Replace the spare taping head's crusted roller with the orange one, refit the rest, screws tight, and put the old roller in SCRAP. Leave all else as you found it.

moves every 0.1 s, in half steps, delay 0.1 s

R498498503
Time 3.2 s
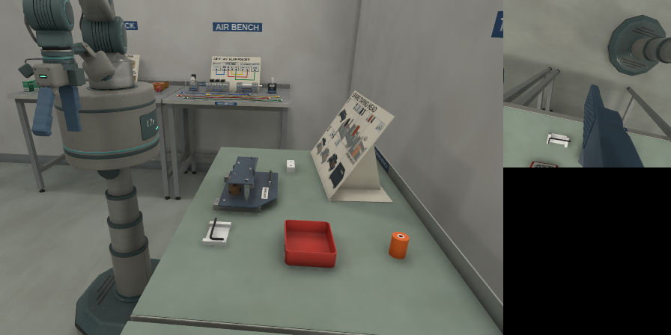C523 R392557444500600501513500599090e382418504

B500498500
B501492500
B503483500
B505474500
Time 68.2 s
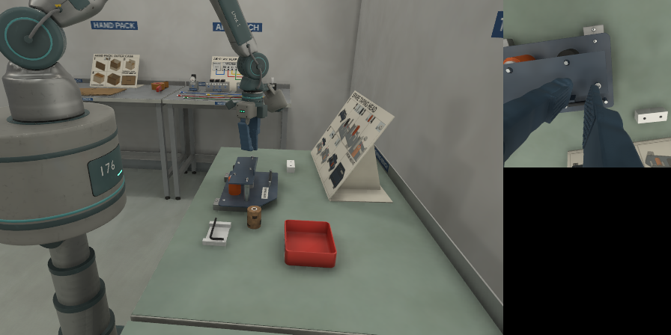C523 R499587503500600500544500590020e451443481

R487516523500454500500
R491524513500472500500
R494530506
R497526501503498499500
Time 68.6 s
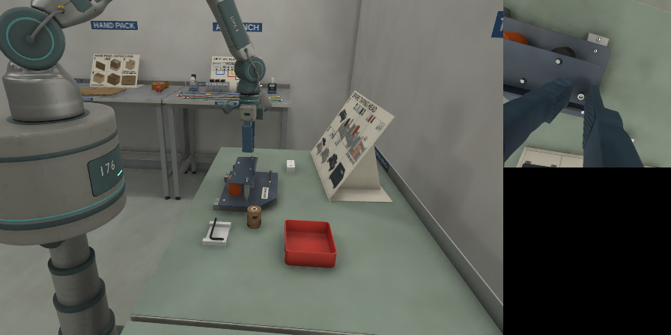C523 R497591508500600499510501599020e451446485

R498512499
R497500498500500500500
hold
hold
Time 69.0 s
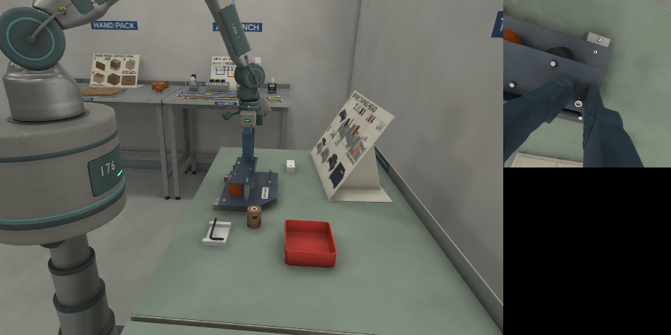C523 R496595508500600500509500600020e453449486

R497498491
R498498482
R511496483
R526498486
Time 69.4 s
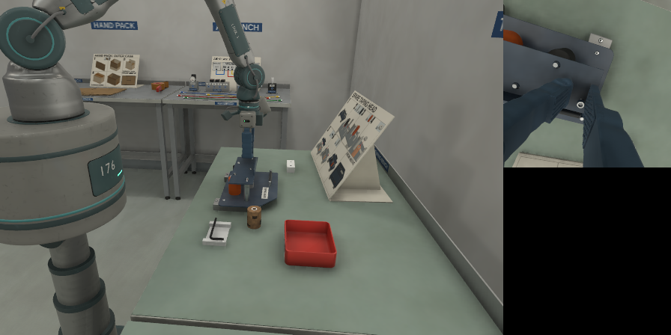C523 R496595507500600500509500600020e453449486

R536498485
R535500487
R520500494
R498498503
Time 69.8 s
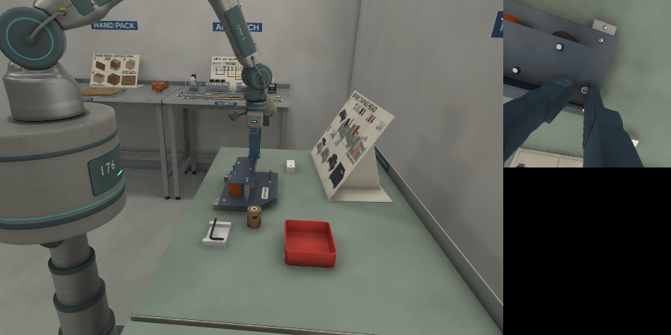C523 R503595507499600501509499600020e455451484

R464496507
R441494506
R457496496
R489498483
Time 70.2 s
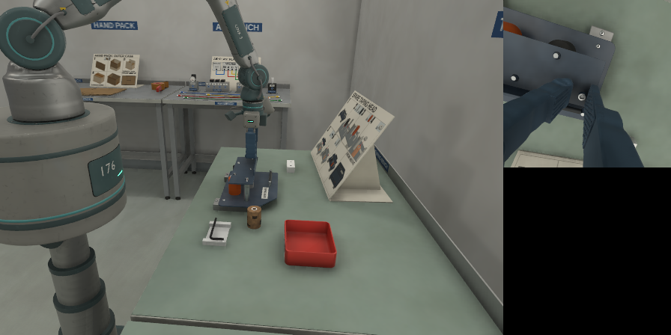C523 R497595508500600500509500600020e453449486

R518500483
R533500483
R542502484
R538502487
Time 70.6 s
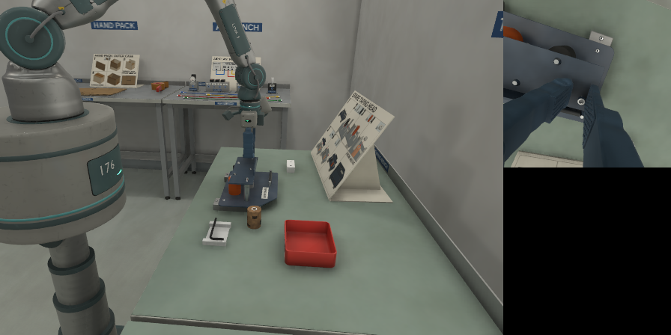C523 R498595507500600501508499600020e454449485

R520500494
R498500503
R465498506
R445496504
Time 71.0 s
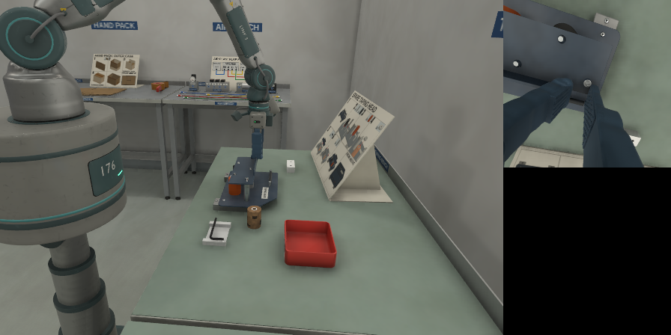C523 R504595507499600501509499600020e456451484

R462494496
R493498486
R515500484
R528500483
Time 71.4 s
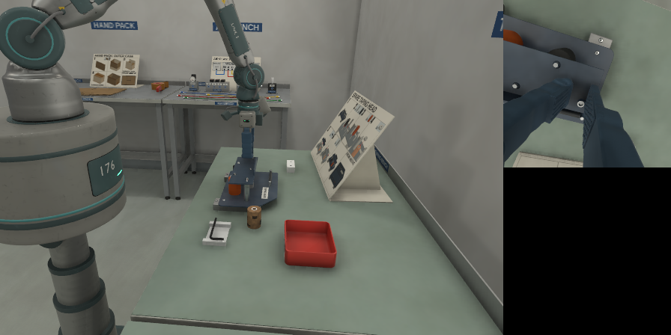C523 R496595507500600500509500600020e453449485

R537500484
R535500487
R519500493
R499500502
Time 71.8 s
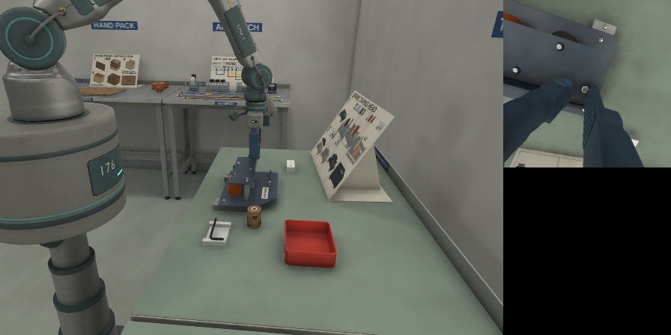C523 R503595507499600501509499600020e455451484

R467498507
R445498507498500499500
R460496495
R491496485
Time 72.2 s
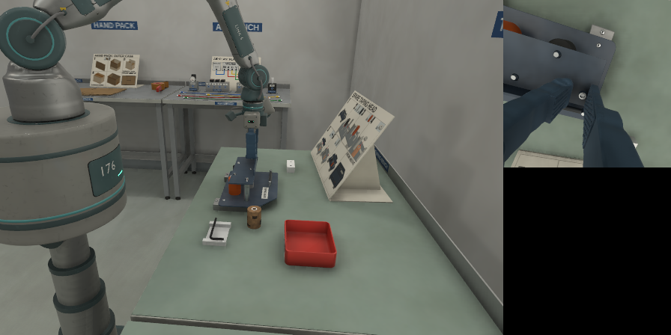C523 R498596508500600500509500600020e453449486

R517498482
R528498483
R534498484
R533498486
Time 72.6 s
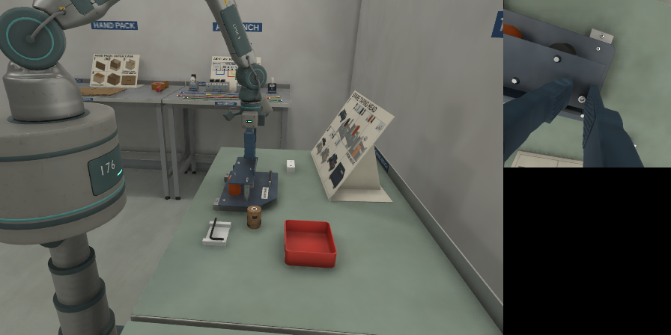C523 R499595507500600501509499600020e454449485

R520498494
R501498503
R472496506
R456496505
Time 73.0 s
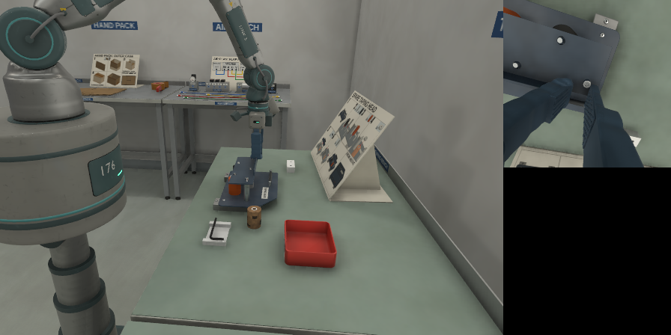C523 R503596507500600501510499600020e455451484

R470496495
R494498487
R513498484
R522498485
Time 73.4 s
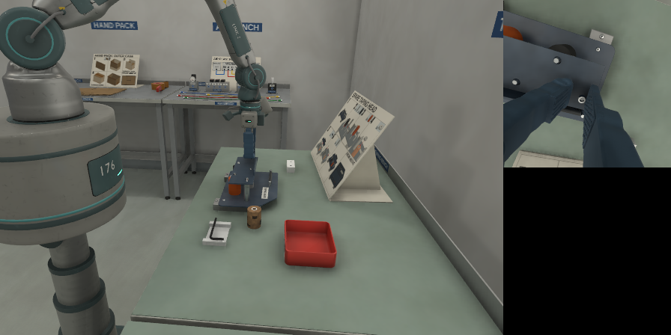C523 R498595507500600500509500600020e453449485

R529500485
R529500488
R516498494
R499498502
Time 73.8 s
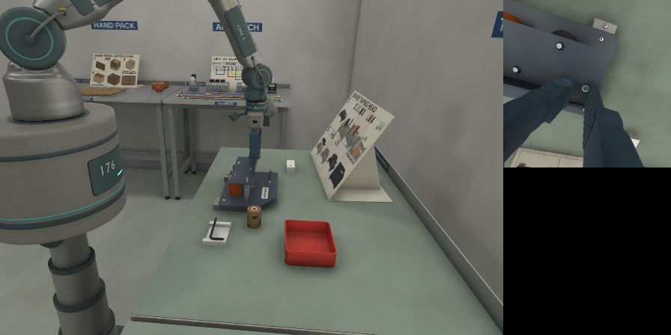C523 R503595507500600501509499600020e455451484

R474496507
R456496505
R469496496
R494496487
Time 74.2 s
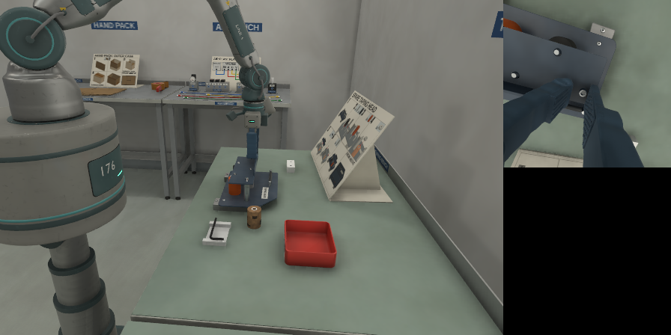C523 R499595507500600500509500600020e454450486

R514498486
R524498485
R530500487
R529500488
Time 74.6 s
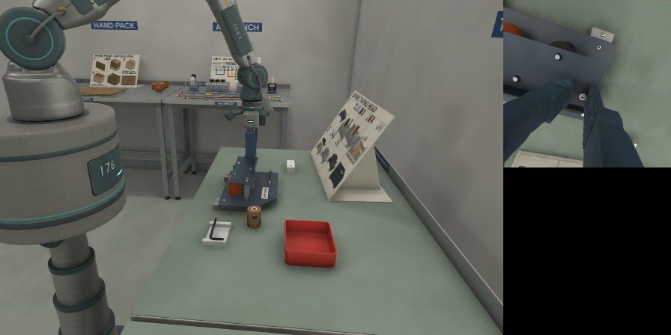C523 R499595507500600500509500600020e454450485

R520500494
R508500503
R501498506
hold
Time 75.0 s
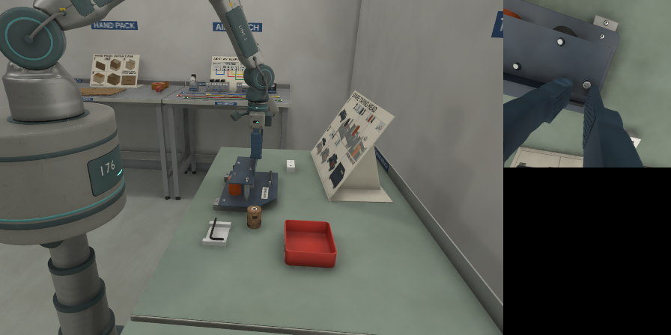C523 R503596507499600501509499600020e456452484

hold
hold
hold
hold
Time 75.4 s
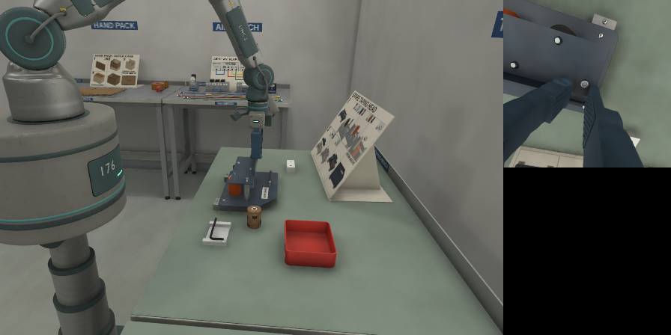C523 R503596508500600500509500600020e455452485

R496474492
R493454481
R486458445
R476480410
